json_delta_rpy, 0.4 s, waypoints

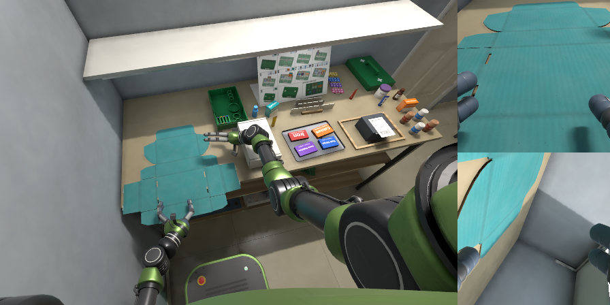R 685 -68 885, 33 92 -20, -41 34 85, 94, tips 0 -56 145, 12 55 146, -12 55 146. L 422 134 845, 94 2 -34, -3 -99 -14, 95, tips 0 57 145, 12 -55 146, -12 -55 146. Base. Head -13 58. Camera 100 -16 1706, 51 -12 -85, -23 -97 0

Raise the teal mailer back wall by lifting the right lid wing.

{"right": {"position": {"x": -0.6, "y": 0.2, "z": -0.5}, "rotation": {"roll": -0.1, "pitch": 0.0, "yaw": 0.0}, "grip": 0.75, "thumb": {"thumb_x": 0.0, "thumb_y": -0.9, "thumb_z": 0.3}, "index": {"index_x": 0.0, "index_y": 0.3, "index_z": 0.0}, "middle": {"middle_x": 0.0, "middle_y": 0.3, "middle_z": 0.0}}, "left": {"position": {"x": -11.5, "y": 1.1, "z": -7.5}, "rotation": {"roll": -1.9, "pitch": -1.0, "yaw": 1.6}, "thumb": {"thumb_x": 0.0, "thumb_y": 0.6, "thumb_z": 0.5}, "index": {"index_x": 0.0, "index_y": -0.3, "index_z": 0.0}, "middle": {"middle_x": 0.0, "middle_y": -0.3, "middle_z": 0.0}}}
